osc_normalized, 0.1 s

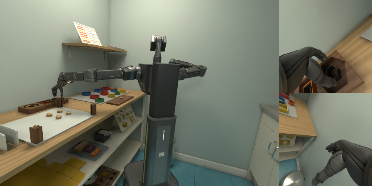R 406 -286 226, 0 0 -100, 100 0 0, 81, tips 13 -10 103, 18 89 104, 3 90 105, -11 90 102, -24 88 86. L 328 773 64, 1 1 -100, -64 -77 -1, 61, tips 12 -3 104, 20 -77 106, 6 -76 105, -8 -34 53, -18 -33 48. Base. Camera -1062 544 406, 92 -34 -22, -33 -94 6

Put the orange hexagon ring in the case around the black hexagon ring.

[0.000, 0.000, 0.000, 0.000, 0.000, 0.000, -1.00, 0.000, 0.000, 0.000, 0.000, 0.000, 0.000, 0.000, 0.000, 0.000, 0.000, 0.000, 0.000, 0.000, 0.000, 0.000, 0.110, -0.102, 0.012, 0.000, 0.000, -0.031, -0.54, 0.000, 0.000, 0.000, 0.000, 0.000, 0.000, 0.000, 0.000, 0.000, 0.000, 0.000, 0.000, 0.000, 0.000, 0.000, 0.000, 0.000, 0.000]
